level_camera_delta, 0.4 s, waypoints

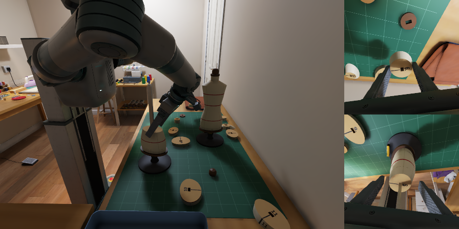R -78 338 638, -51 84 20, -38 0 -93, 95. L 160 424 1179, 48 86 17, -34 1 94, 60. Base. Camera 528, -1 40 92, 100 2 0

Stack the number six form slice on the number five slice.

R584505436494486484508 L449429424497459508490 B500500500
